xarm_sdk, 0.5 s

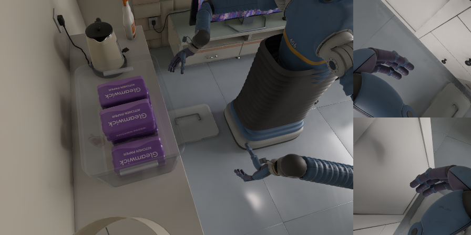R 712 -141 686, 54 60 -59, 28 -79 -54, 116, tips 15 -27 139, 23 110 142, 6 111 142, -10 112 138. L 572 470 711, 22 -85 -48, -32 -53 78, 116, tips 15 27 139, 23 -111 142, 6 -110 142, -11 -111 138. Camera 978 763 1660, -16 -51 -84, -96 26 2
right.set_servo_cartesian([712.5, -140.5, 686.3, -137.2, -36.8, -9.2])
right.set_gripper_position(850)
right.move_thumb(15.1, -27.1, 138.7)
right.move_index(23.3, 110.3, 142.2)
right.move_middle(5.6, 111.0, 142.1)
right.move_ring(-10.5, 111.8, 137.7)
left.set_servo_cartesian([572.0, 470.3, 711.4, 121.6, -23.1, 1.0])
left.set_gripper_position(850)
left.move_thumb(15.1, 27.1, 138.7)
left.move_index(22.6, -110.9, 142.4)
left.move_middle(6.0, -110.4, 142.4)
left.move_ring(-10.8, -111.3, 137.7)

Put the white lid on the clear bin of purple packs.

right.set_servo_cartesian([684.6, -171.6, 565.9, -146.0, -38.6, -7.5])
right.move_thumb(15.0, -27.0, 138.7)
right.move_index(23.3, 109.9, 142.0)
right.move_middle(5.7, 110.5, 142.0)
right.move_ring(-10.5, 111.9, 137.7)
left.set_servo_cartesian([585.4, 416.1, 605.5, 123.1, -22.0, -2.1])
left.move_thumb(15.1, 26.8, 138.8)
left.move_index(22.7, -110.3, 142.3)
left.move_middle(6.3, -110.5, 142.6)
left.move_ring(-10.9, -111.5, 137.7)
